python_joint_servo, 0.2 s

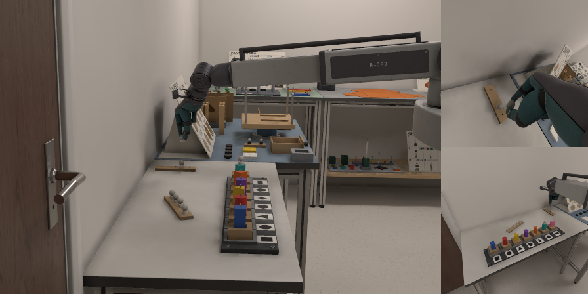R joints 17 83 243 -29 -58 53, 807 -294 129, 0 0 -100, 50 -86 0, 0, tips 15 35 122, 16 63 122, 7 32 75, -8 28 68, -16 31 58. Torso joints 693. Base. Camera 626 1568 504, 3 -98 -22, -100 -3 2
arm.servo_j([0.291, 1.455, 0.243, -0.504, -1.016, 0.927])
arm.gripper.move(0.000)
arm.move_thumb(0.015, 0.035, 0.122)
arm.move_index(0.016, 0.063, 0.122)
arm.move_middle(0.007, 0.032, 0.075)
arm.move_ring(-0.008, 0.028, 0.068)
arm.move_little(-0.016, 0.031, 0.058)
torso.move(0.693)
base.move(0.000, 0.000, 0.000)

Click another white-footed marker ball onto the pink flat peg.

arm.servo_j([0.260, 1.461, 0.190, -0.507, -1.051, 0.944])
arm.move_thumb(0.016, 0.043, 0.118)
arm.move_index(0.017, 0.054, 0.120)
arm.move_middle(0.007, 0.031, 0.072)
arm.move_ring(-0.008, 0.029, 0.065)
arm.move_little(-0.016, 0.031, 0.057)
